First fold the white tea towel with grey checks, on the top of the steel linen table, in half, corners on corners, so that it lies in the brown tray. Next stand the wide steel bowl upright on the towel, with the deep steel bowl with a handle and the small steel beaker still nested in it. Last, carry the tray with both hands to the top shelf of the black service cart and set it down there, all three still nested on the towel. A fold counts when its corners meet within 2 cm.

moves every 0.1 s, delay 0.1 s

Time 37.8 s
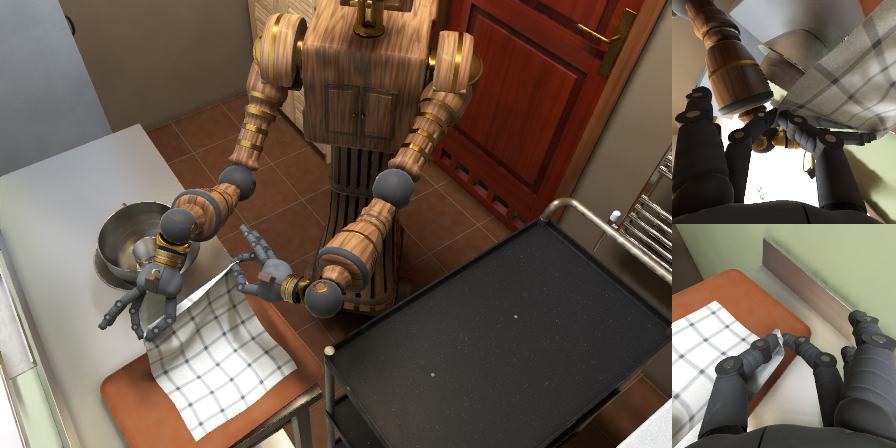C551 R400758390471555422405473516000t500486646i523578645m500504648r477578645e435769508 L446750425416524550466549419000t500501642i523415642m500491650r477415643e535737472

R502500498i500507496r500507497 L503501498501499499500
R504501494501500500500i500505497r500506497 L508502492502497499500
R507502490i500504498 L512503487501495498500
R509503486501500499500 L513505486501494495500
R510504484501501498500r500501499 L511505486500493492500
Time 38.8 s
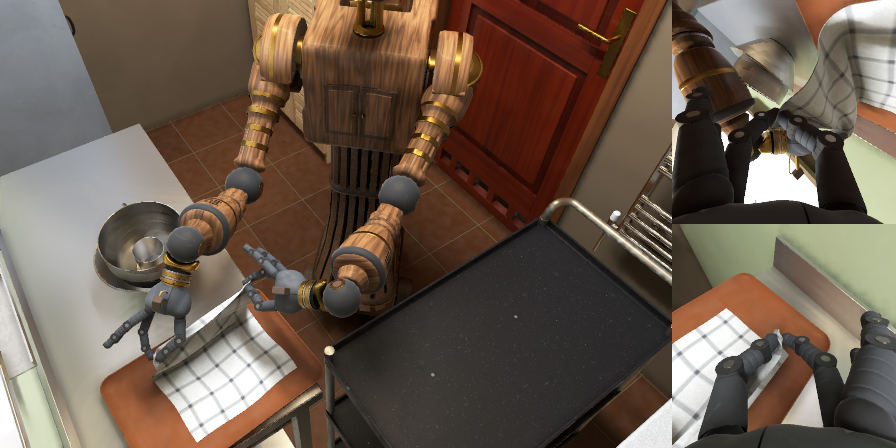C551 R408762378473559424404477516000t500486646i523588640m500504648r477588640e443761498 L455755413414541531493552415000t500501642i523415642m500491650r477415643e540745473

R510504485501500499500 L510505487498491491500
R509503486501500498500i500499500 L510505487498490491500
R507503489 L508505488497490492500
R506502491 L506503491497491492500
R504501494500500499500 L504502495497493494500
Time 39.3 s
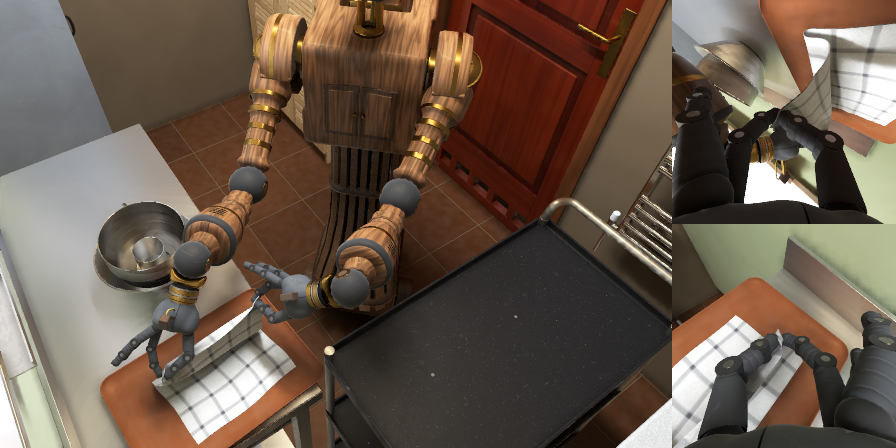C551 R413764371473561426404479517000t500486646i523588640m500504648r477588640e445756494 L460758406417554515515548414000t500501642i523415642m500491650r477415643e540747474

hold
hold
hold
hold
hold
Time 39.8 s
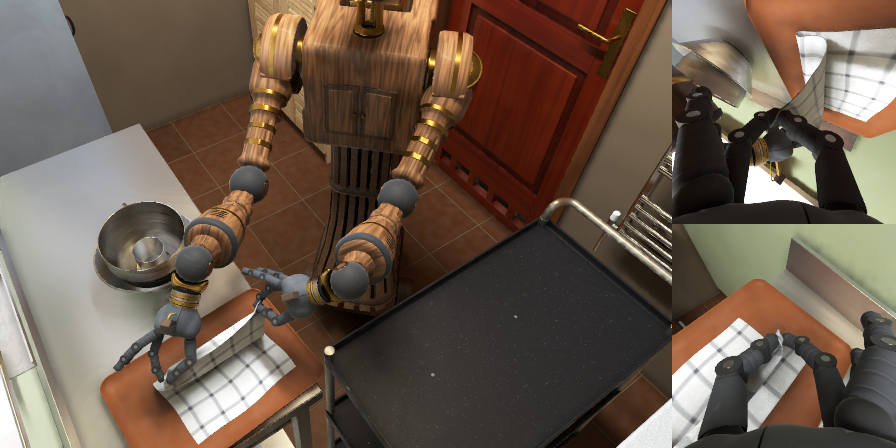C551 R414764370474562426404480517000t500486646i523588640m500504648r477588640e446755493 L461759405419559509523545414000t500501642i523415642m500490650r477415643e539749476

R500501501 L501501500
R500508501e500508499 L501508500500499500500e500510501
R500516500e500516499 L500517501e500519501
R500524500e501521500 L500523501500500500500e500523501
R500523499e501520500 L500523500e500521500
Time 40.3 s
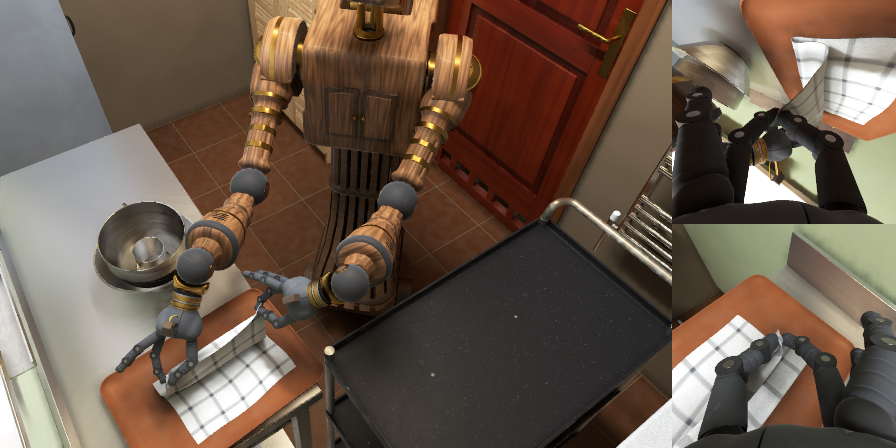C551 R414768370474562426404479517000t500486646i523588640m500504648r477588640e446758493 L461763405419559508524545414000t500501642i523415642m500490650r477415643e539753476

R500521500e501519500 L500521500e500520500
R500518501e500519499 L500518501e500519500
R500517501e500519499 L501517501e500519500
R500514500e500517498 L500514500e500518499
Re500510498 Le500511498
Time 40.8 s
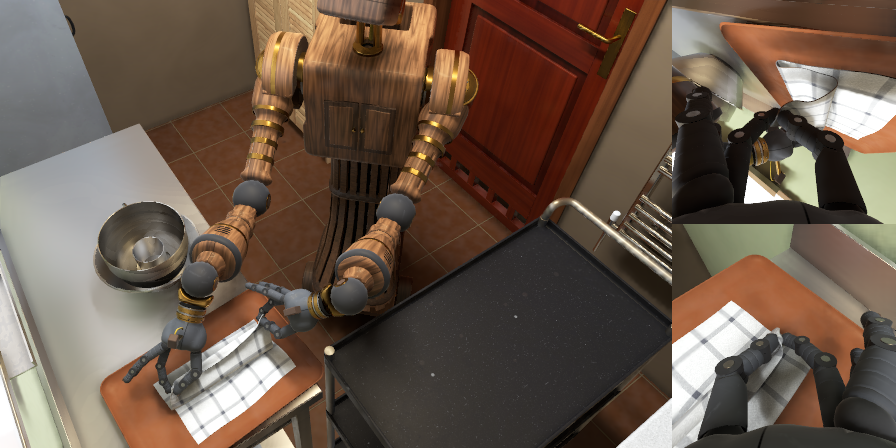C551 R414780370474562426404480517000t500486646i523588640m500504648r477588640e446769493 L461775405419559509523545414000t500501642i523415642m500490650r477415643e539764476

hold
L501498501
hold
hold
hold
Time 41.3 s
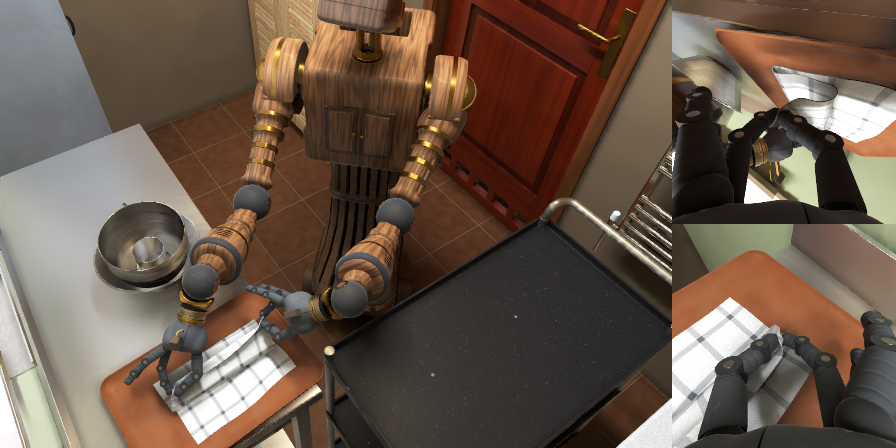C551 R414781370474562426404479517000t500486646i523588640m500504648r477588640e446772493 L461776405419559508523545414000t500501642i523415642m500490650r477415643e539767476

R506501493501500500500 L504503496500497499500
R512500485502500500500 L508506491500494497500
R514501480 L511508488500492497500
R514504480501500500500 L512508487499491497500
R514506482 L511509487499491496500
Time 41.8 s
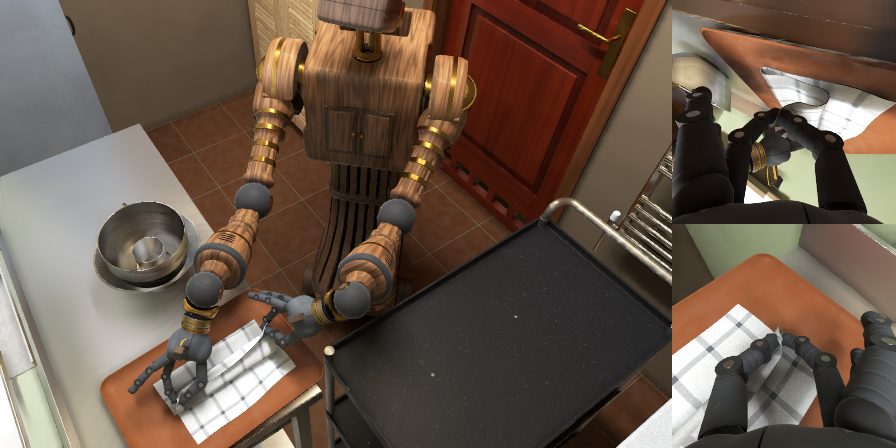C551 R418782364474563427404479516000t500486646i523588640m500504648r477588640e448766489 L464779401421561503531544416000t500501642i523415643m500491650r477415643e540768476

R512505484499499499500 L511508487499492496500
R511505486497499499500 L512508486500493496500
R510504487496499500500 L513509486500493497500
R509504490495499501500 L512508486499495498500
R507502492495498501500 L511507487
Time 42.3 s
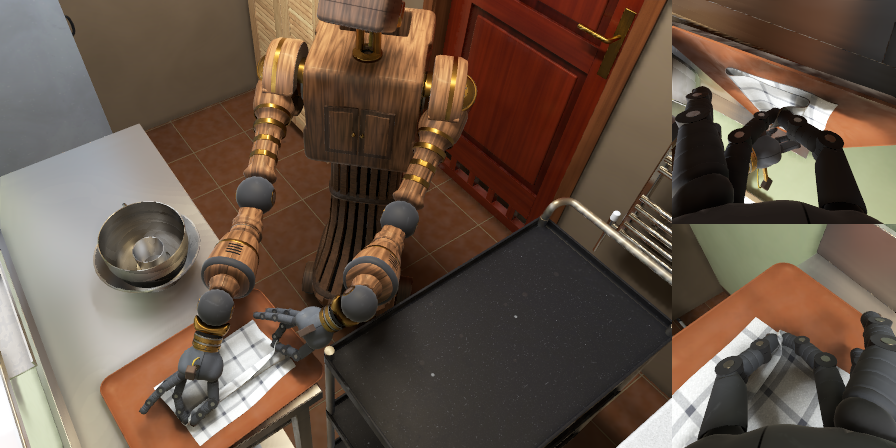C551 R424786355475561425403480516000t500486646i523588640m500504648r477588640e451755484 L470784393425566491546541421000t500501642i523415643m500491650r477415643e542770476

R506503493495498500500 L510505488500499499500
R505502494495499500500 L509504490
R503502497 L505503494
hold
hold
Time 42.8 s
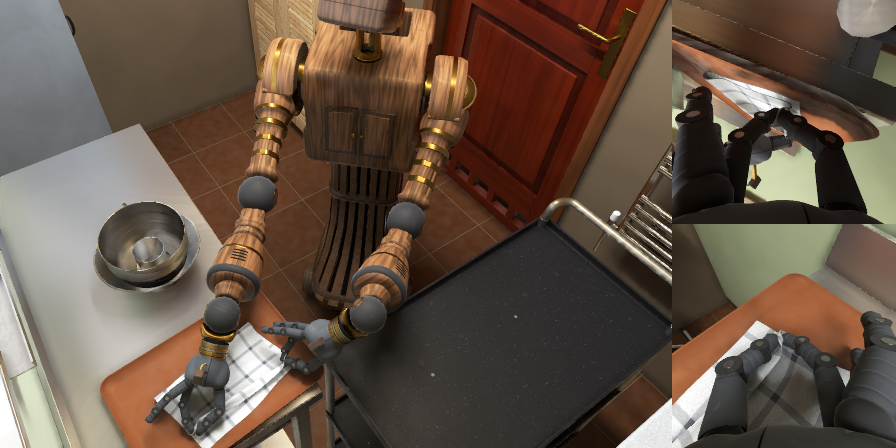C551 R427787352477555420403481515000t500486646i523588640m500504648r477588640e452754484 L475787387427567489548540422000t500501642i523415643m500491650r477415643e546767473

L500499501
hold
hold
R500500500
hold
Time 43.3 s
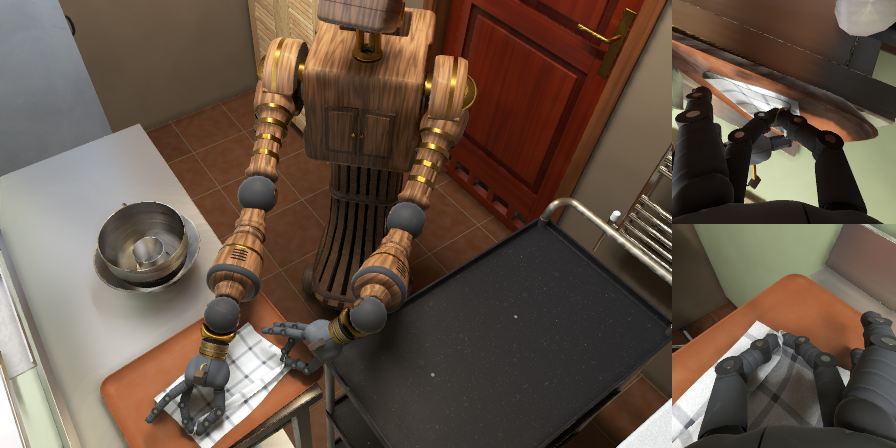C551 R427787352477555420403481515000t500486646i523588640m500504648r477588640e452754483 L475787387427567489548540422000t500501642i523415642m500491650r477415643e546767473

R499500500
hold
R500499500
hold
R499495502502501499500 L500493501498502501500
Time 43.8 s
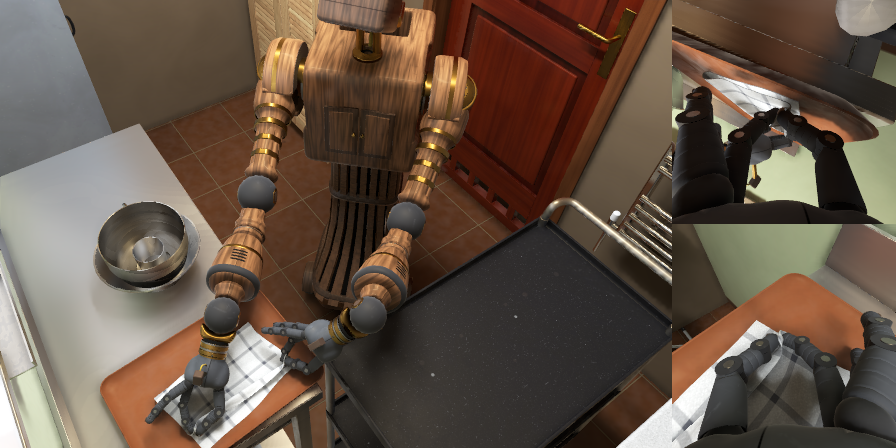C551 R427787351477555420403481515000t500486646i523588640m500504648r477588640e452754483 L475787387427567489548540422000t500501642i523415642m500491650r477415643e546767473

R495489504506503497500 L498483503495506502500
R492482507508504496500 L496475505493510503500
R491479510508504497500m500490495 L494472508493512503500
R488477512506504498500 L490470512492513504500
R485473515503503499500t500509497i500499501m500489495r500498501 L483466517492514505500
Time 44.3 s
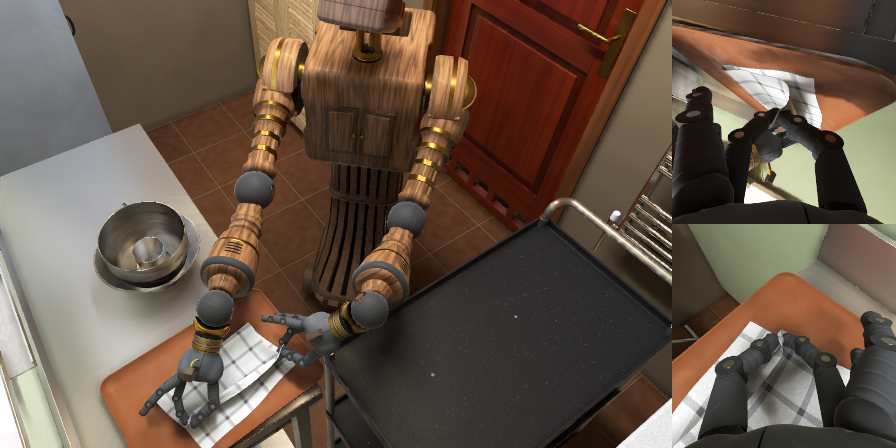C551 R424780355475565428403484519000t500485646i523588640m500504648r477588640e450748482 L473776390422563494534533412000t500501642i523415642m500490650r477415643e545764471

R483472518502502499500i500497502m500487494r500496502 L478466521492515505500
R481473520502502500500t500510496i500495503m500486493r500494503 L475467525493516505500
R480475520501503500500t500511496i500494503m500485493r500495503 L474472526495517505500
R481481521t500512495i500494503m500483491r500495503 L474478525496516505500
R481486520500502500500i500495503r500496502 L475483524498515505500
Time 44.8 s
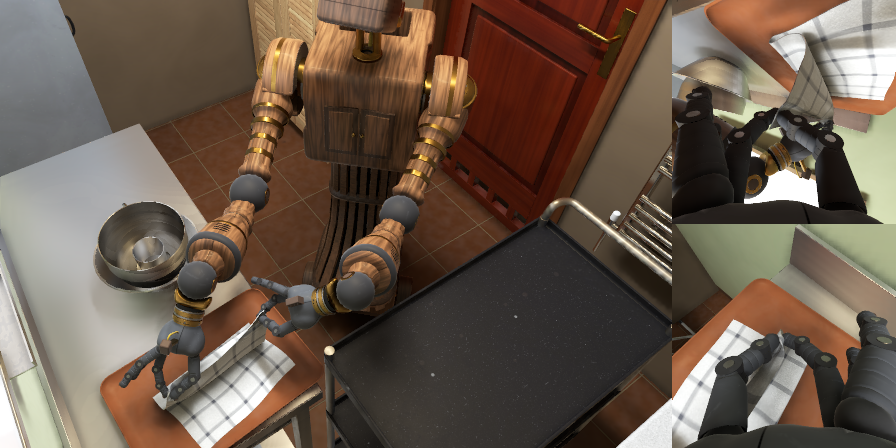C551 R415767364473567431404484523000t500486646i523584642m500504648r477583642e447754484 L461760401417556508507523403000t500501642i523415642m500490650r477415643e540758471

R480489520i500496502m500483492r500496502 L475486524499515505500
R482490517500502500500 L479489520499513504500
R487492513 L484492515499510503500
R495497506t500510496m500485493 L494497506499504501500
R505503497t500508497i500501500m500489495r500501500 L506503496500496499500
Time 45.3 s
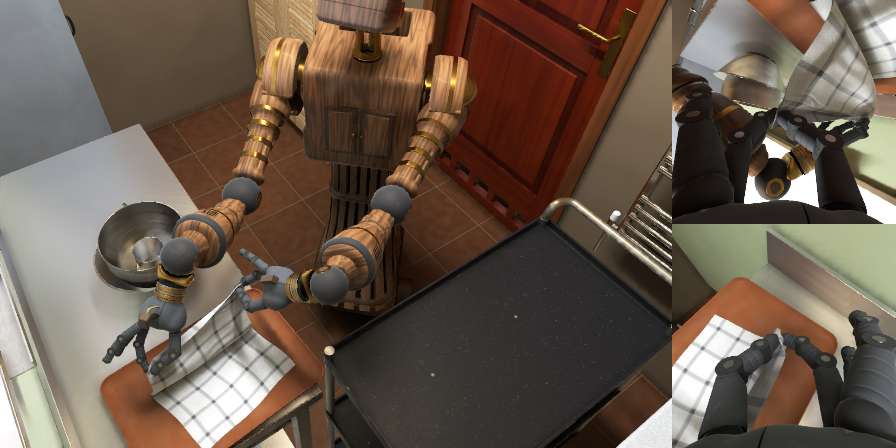C551 R406761374471567432405484526000t500486646i523578645m500503648r477578645e441760488 L449753413417550527481520404000t500501642i523415643m500490650r477415643e535748471

R512508489t500507498i500505498m500491496r500504498 L516510488500490498500
R517512484i500507497r500506497 L522516482499486498500
R518514484i500507497r500507496 L523519481500486497500
R517516486i500505497r500506497 L522522482502487496500
R515517487i500503498 L520524482504487496500
